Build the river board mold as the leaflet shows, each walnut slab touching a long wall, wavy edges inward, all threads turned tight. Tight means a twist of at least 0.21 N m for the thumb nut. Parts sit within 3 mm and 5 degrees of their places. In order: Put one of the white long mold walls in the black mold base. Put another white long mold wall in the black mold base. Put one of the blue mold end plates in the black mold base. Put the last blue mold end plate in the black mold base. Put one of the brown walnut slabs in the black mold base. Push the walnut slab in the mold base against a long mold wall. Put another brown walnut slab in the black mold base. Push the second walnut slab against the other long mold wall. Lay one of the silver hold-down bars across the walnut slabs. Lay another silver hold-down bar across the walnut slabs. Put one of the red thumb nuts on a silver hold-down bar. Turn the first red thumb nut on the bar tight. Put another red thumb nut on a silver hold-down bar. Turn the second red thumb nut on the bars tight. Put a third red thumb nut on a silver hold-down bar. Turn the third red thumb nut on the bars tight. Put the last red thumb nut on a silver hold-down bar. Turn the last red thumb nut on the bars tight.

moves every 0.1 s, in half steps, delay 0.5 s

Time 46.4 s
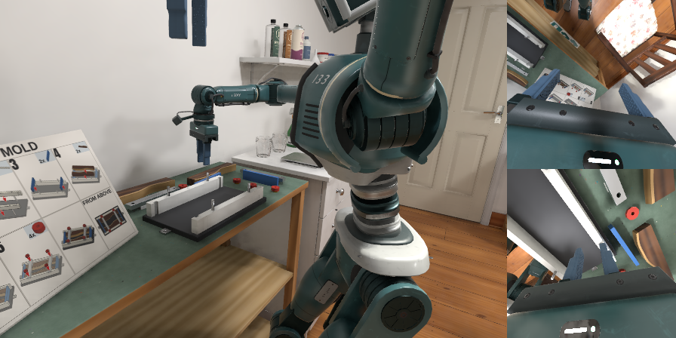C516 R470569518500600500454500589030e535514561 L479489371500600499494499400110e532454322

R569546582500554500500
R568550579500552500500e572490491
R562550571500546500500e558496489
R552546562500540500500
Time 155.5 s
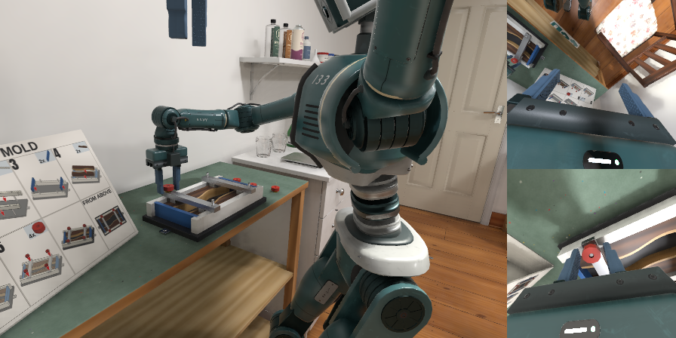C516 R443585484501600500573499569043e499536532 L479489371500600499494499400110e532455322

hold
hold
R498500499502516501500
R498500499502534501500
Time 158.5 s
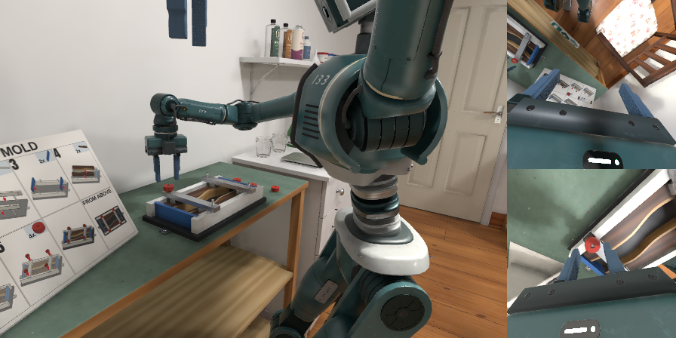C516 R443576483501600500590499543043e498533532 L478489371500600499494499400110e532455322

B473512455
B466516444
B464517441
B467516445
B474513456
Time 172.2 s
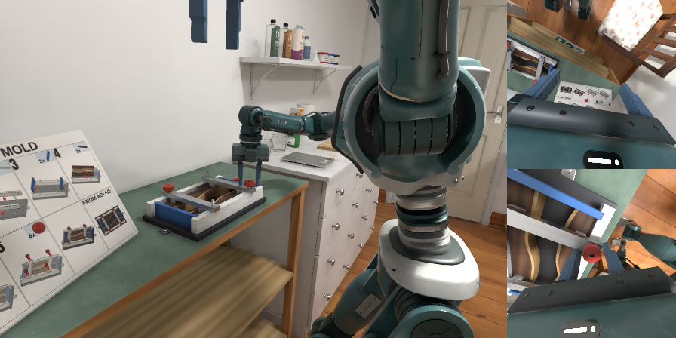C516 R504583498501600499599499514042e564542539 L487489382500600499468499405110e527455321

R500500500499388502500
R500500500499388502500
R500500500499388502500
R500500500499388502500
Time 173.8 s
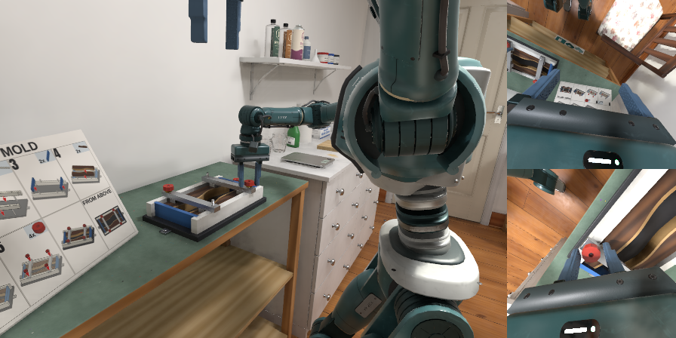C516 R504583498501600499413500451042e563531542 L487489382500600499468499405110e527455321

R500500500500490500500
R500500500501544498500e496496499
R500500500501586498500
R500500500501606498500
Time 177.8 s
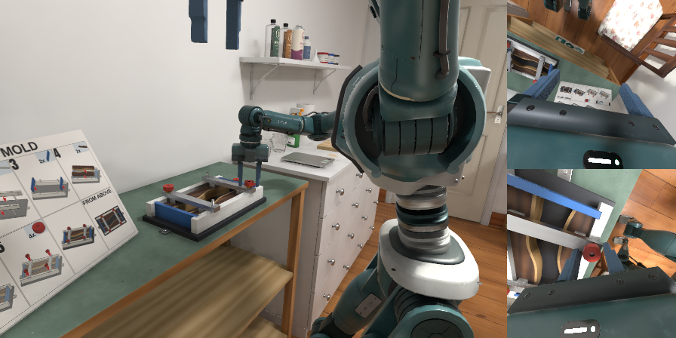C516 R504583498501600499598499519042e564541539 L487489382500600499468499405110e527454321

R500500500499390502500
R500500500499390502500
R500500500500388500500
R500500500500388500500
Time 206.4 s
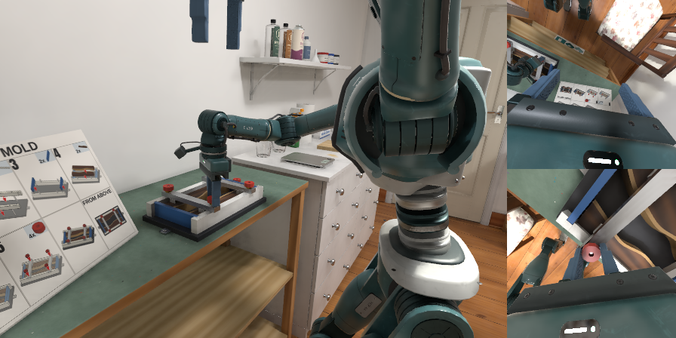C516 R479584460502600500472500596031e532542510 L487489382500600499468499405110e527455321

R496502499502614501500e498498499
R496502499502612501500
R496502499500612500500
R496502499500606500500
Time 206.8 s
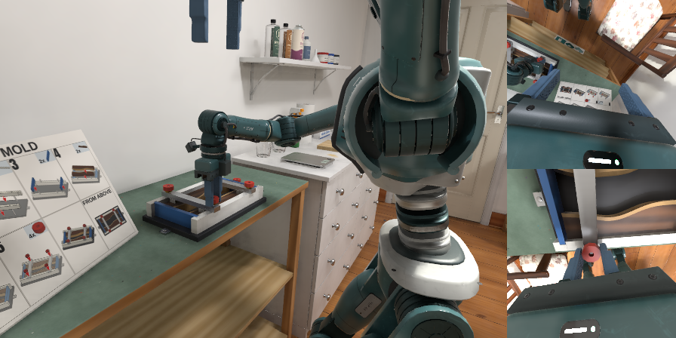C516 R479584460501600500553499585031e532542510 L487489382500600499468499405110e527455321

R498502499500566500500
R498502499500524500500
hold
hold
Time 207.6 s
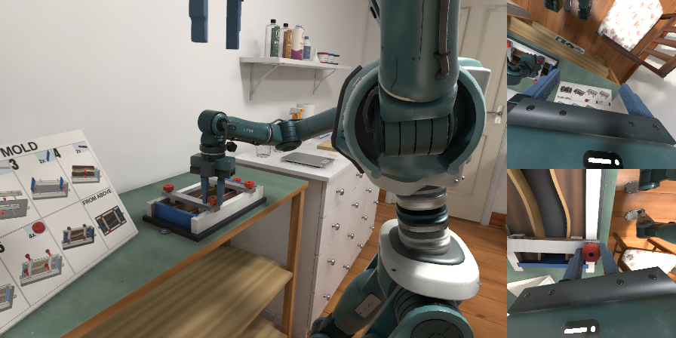C516 R479584460501600500594499467031e532545509 L487489382500600499468499405110e527455321

R499498502500396500500
R499498502500390500500
R499500502500390500500
R500500500500390500500
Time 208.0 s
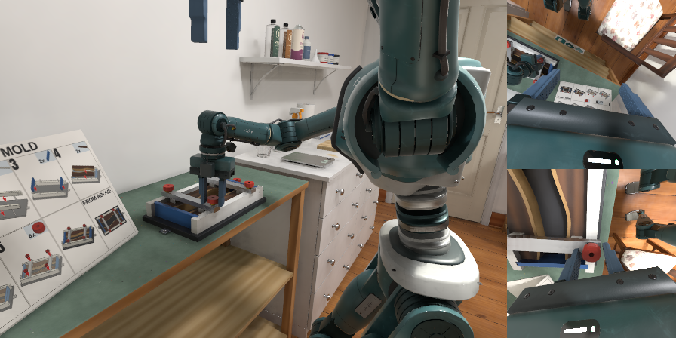C516 R478584460501600500596499471042e532545509 L487489382500600499468499405110e527455321

R500500500499388502500
R500500500499388502500
R500500500500388500500
R500500500500388500500
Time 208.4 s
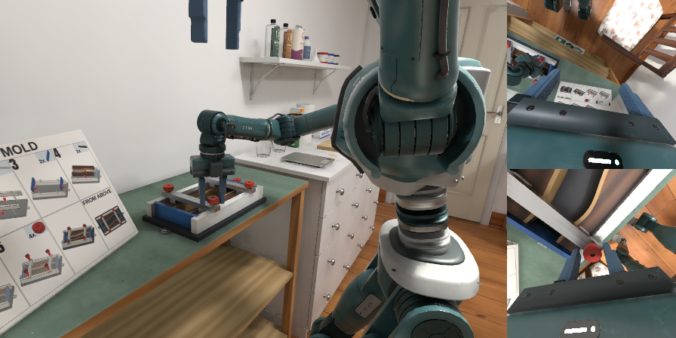C516 R478584460501600500586499552042e531539511 L487489382500600499468499405110e527455321

R500500500500388500500
R502500501500388500500
R502500501500388500500
R500500500500390500500
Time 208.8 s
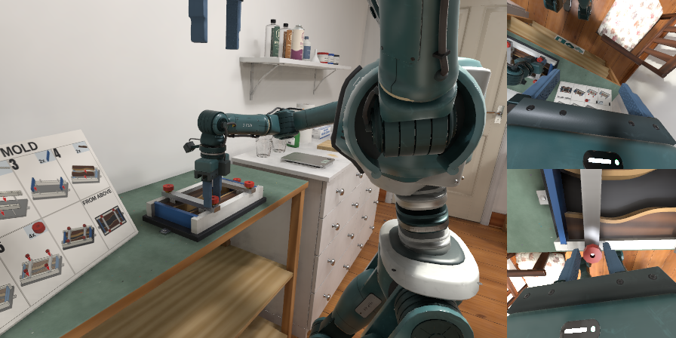C516 R478584460500600500528500596042e530536513 L487489382500600499468499405110e527455321

R500500500500390500500
R500500500500388500500
R500500500501388498500
R500500500501388498500
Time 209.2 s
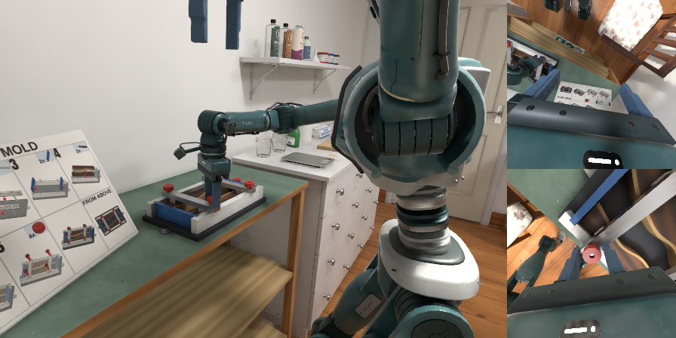C516 R478584460500600500446500584042e530532514 L487489382500600499468499405110e527455321

R500500500498390499500
R500500500498390499500
R500500500500388500500
R498500499500388500500
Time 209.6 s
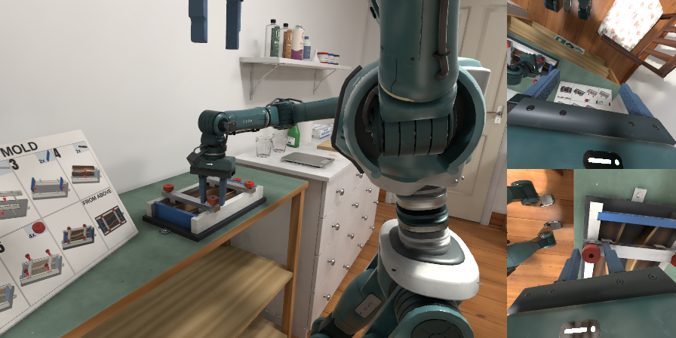C516 R479584460500600501401500515042e529529514 L487489382500600499468499405110e527455321

R500500500500388500500
R500500500500396500481
R500500500500440500500
R500500500500492500500
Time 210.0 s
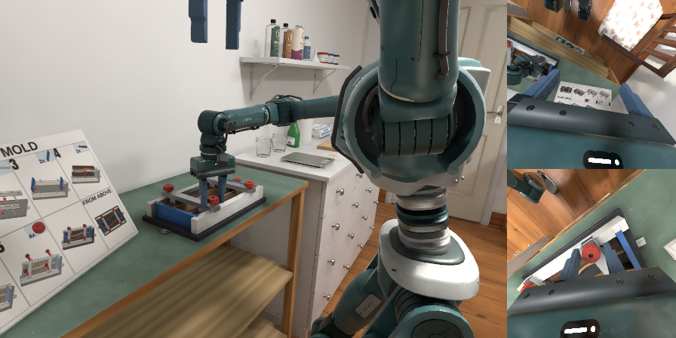C516 R479584460501600500423501436042e529526515 L487489382500600499468499405110e527455321

R500500500500546500500
R501500498500586500500
R501500498500606500500
R501500498500612500500
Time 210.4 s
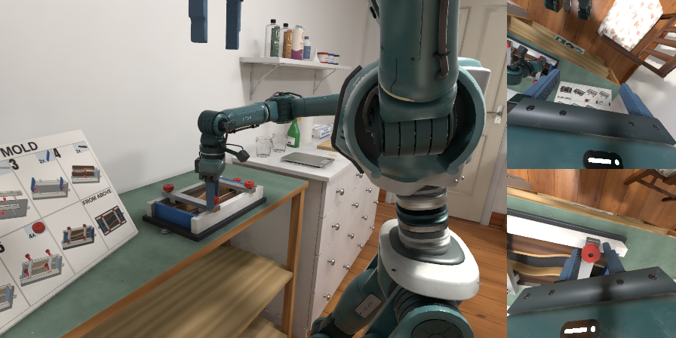C516 R478584460500600500496500400041e528524515 L487489382500600499468499405110e527455321

R501500498500614500490
R499498498500614500500e503518497
R499498498500614500500
R499498498500614500500
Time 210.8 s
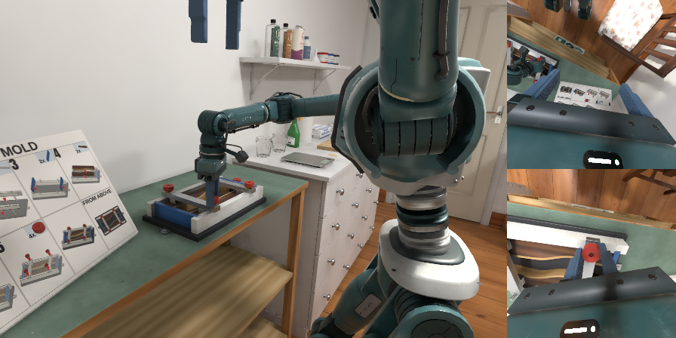C516 R478584460500600501460501408029e528525515 L487489382500600499468499405110e527455321

R499498498500614500500
R497498497500612500500
R497498497500612500500
R497498497500614500500
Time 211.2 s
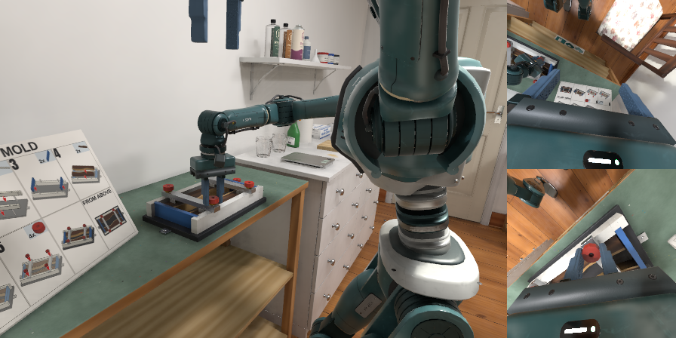C516 R479584460501600500404501471029e529528514 L487489382500600499468499405110e527454320

R497498497500614500500
R497498497502614501500
R495498496502614501500
R494498498502614501500
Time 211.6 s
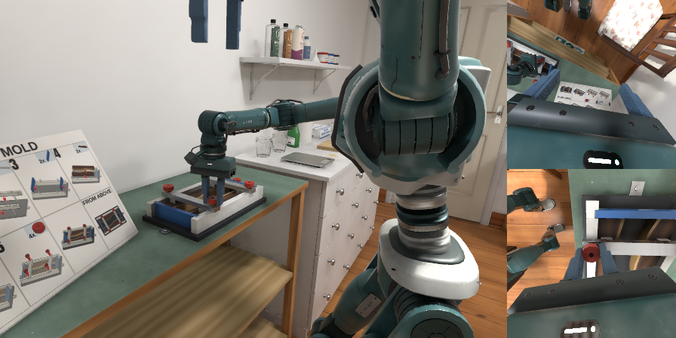C516 R479584460501600500410501544029e530530514 L487489382500600499468499405110e526454320

R494498498502614501500
R494496498502614501500
R496496499502614501500
R496496499502614501500
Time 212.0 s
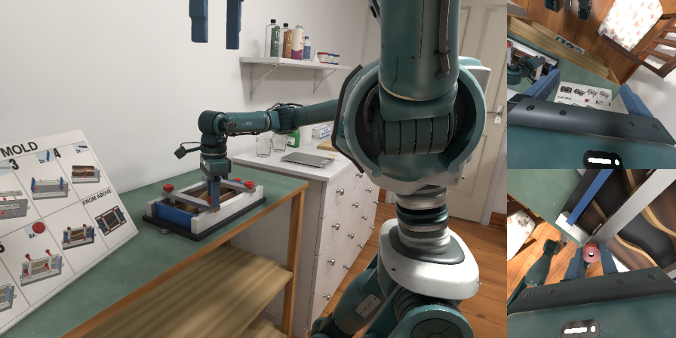C516 R479584460501600500476500597029e530533514 L487489382500600499468499405110e526454320

R496496499502614501500
R496496499500614500500
R496496499500614500500
R496496499500606500500e503526484
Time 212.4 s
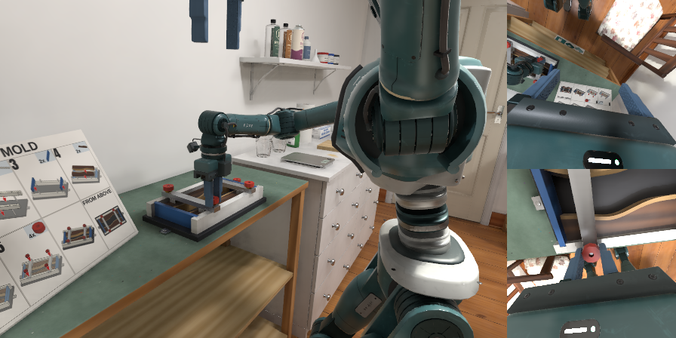C516 R479584460501600500566500575029e531538512 L487489382500600499468499405110e526454320

R498496499500566500500
R498496499500524500500
hold
hold
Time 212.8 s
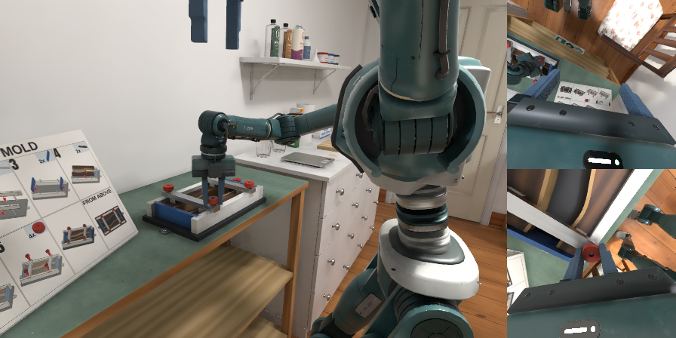C516 R479584460500600500600500509029e532541511 L487489382500600499468499405110e526454320

R498496499500496500513
R498496499500486500500
R498496499500452500500
R500502500500416500500
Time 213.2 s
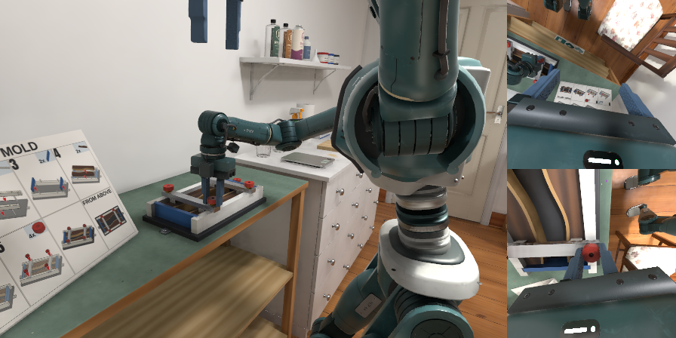C516 R479584460500600500591500458029e532545509 L487489382500600499468499405110e527455321

R501504502500396500500
R501502502500390500500
R500500500500390500500
R500500500500390500500
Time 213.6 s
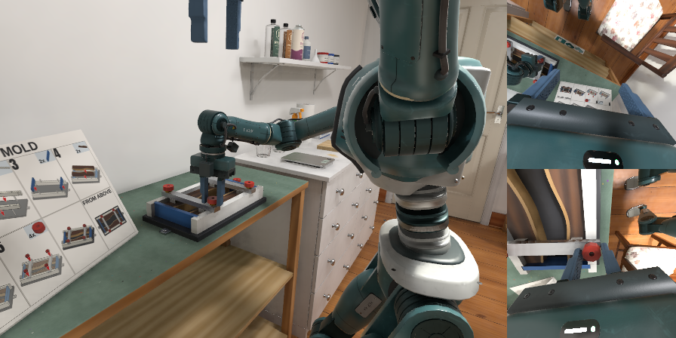C516 R478583460500600500593500463039e532544509 L487489382500600499468499405110e527454321

R500500500500390500500
R500500500500390500500
R500500500500390500500
R500500500500388500500
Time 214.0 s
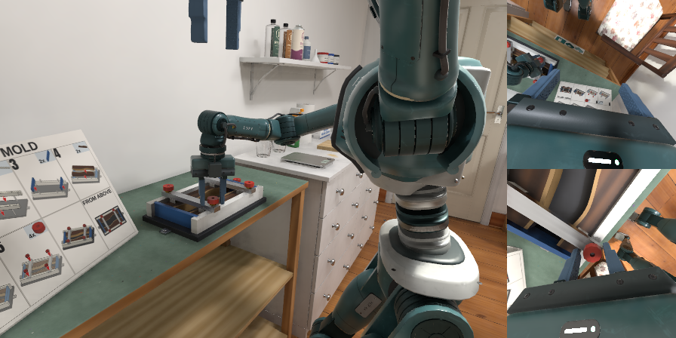C516 R478584460500600500594500534042e531540511 L487489382500600499468499405110e527455321

R502500501500388500500
R501500502500390500500
R500500500500390500500
R500500500500388500500
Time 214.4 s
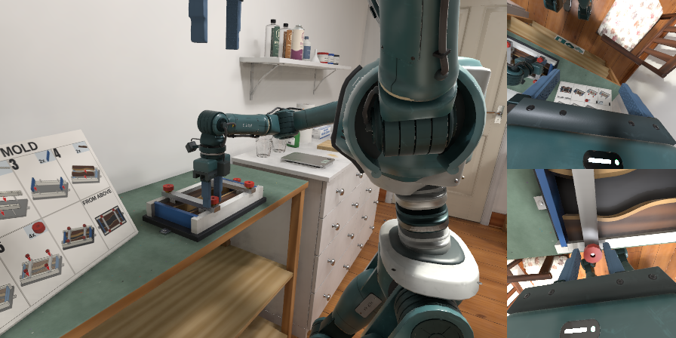C516 R478584460501600500527499596042e530535513 L487489382500600499468499405110e527455321

R500500500498388499500
R500500500498390499500
R500500500500390500500
R500500500500390500500
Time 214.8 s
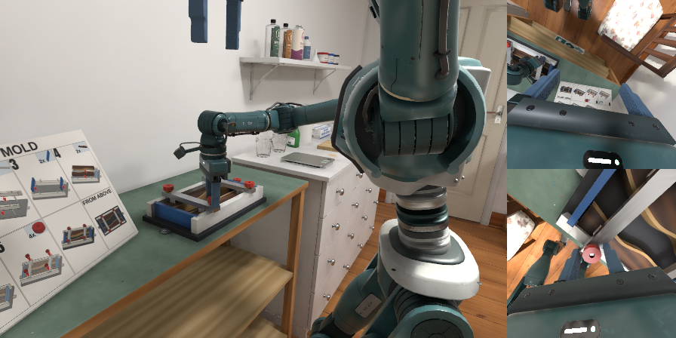C516 R479584460501600501455500589042e530532514 L487489382500600499468499405110e527455321

R500500500500390500500
R500500500500390500500
R500500500500388500500
R500498500500388500500
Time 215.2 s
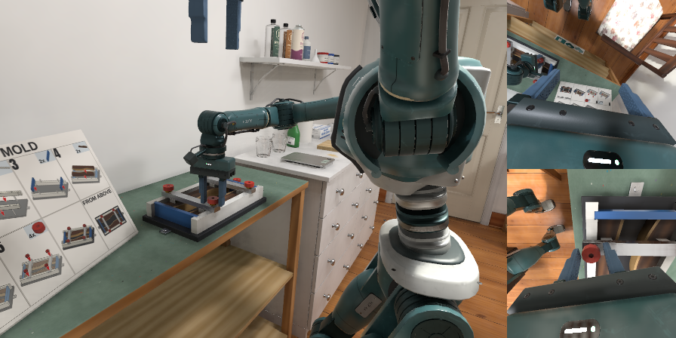C516 R478584460501600500403501526042e529529514 L487489382500600499468499405110e527455321

R500500500501390498500
R500500500501390498500
R500500500498390499500
R500500500498398499481
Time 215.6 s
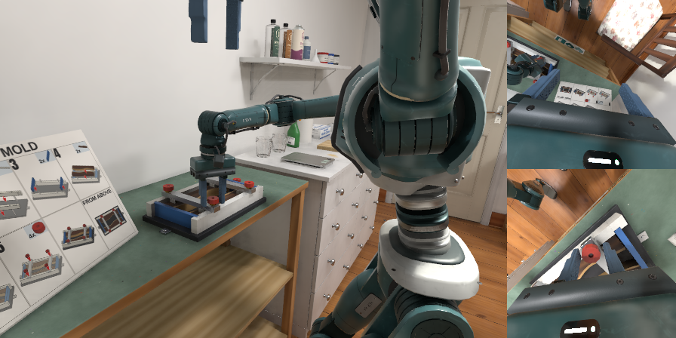C516 R478584460500600500423500436042e529525515 L487489382500600499468499405110e527455321

R500500500500438500500
R500500500500490500500
R500500500500544500500
R500500500500586500500
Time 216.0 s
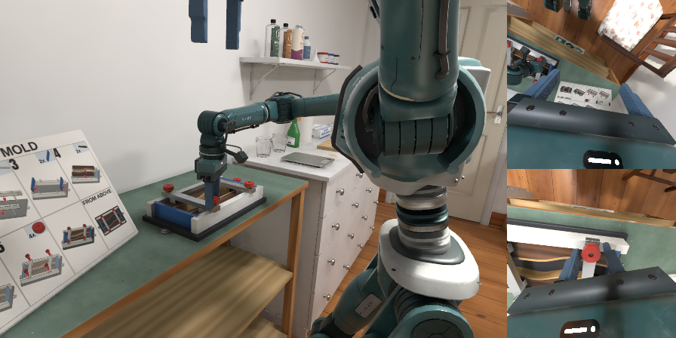C516 R478584460501600501486501401042e528524515 L487489382500600499468499405110e527455321

R500500500502604501500
R500500500502610501490e502516499
R501500498500610500500
R501500498500610500500
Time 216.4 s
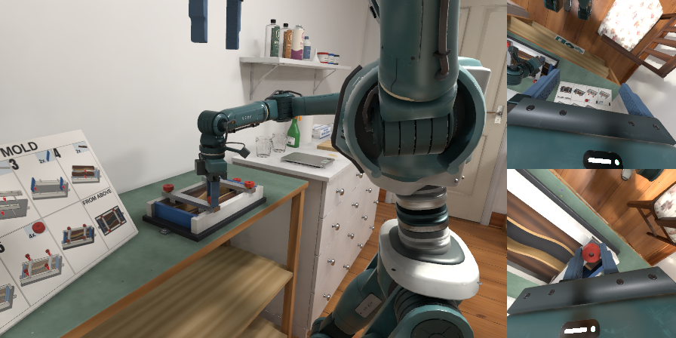C516 R478584460501600500531500405029e528523515 L487489382500600499468499405110e527455321

R499500498500610500500
R499500498500612500500
R499500498500612500500
R499500498500610500500
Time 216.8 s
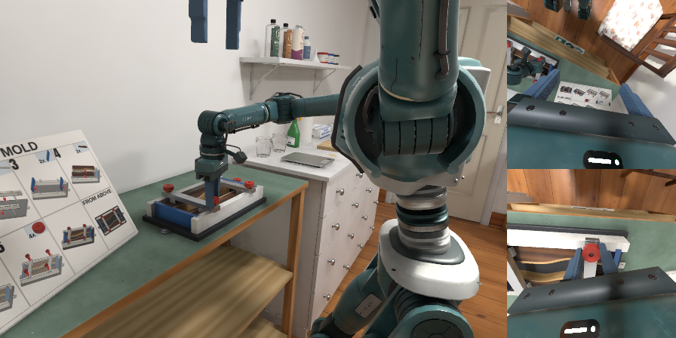C516 R478584460500600501460501408029e528525515 L487489382500600499468499405110e527455321

R499500498500610500500
R497498497499612502500
R497498497499612502500
R497498497500610500500
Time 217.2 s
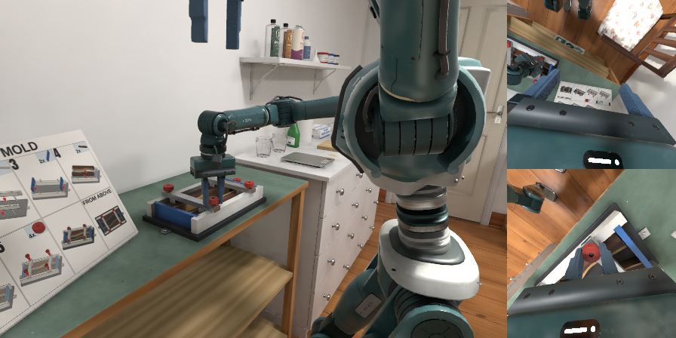C516 R479584460501600501402501480029e529528514 L487489382500600499468499405110e527455321

R497498497502610501500
R497498497502612501500
R497498497501612502500
R496498499501610502500
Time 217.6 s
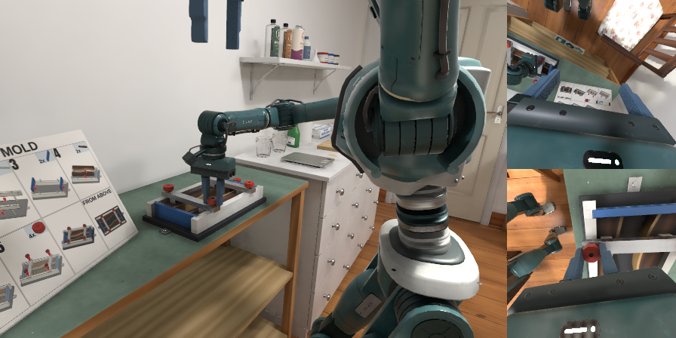C516 R479584460501600500414501551029e529530514 L487489382500600499468499405110e527455321

R496498499502610501500
R496498499502612501500
R496498499502612501500
R496498499502610501500
